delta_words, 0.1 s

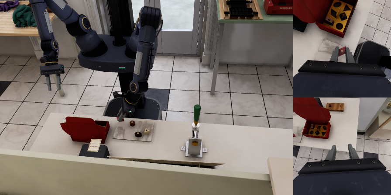R -553 893 1039, 3 77 -64, -100 1 -5, 40. L -212 1008 914, -52 85 -7, -14 0 99, 21. Base. Camera 1835, -5 69 72, 100 7 0

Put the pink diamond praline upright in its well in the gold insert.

R right 0 L left 22 up 34 near 2 ccw 11 close 4 B500500500
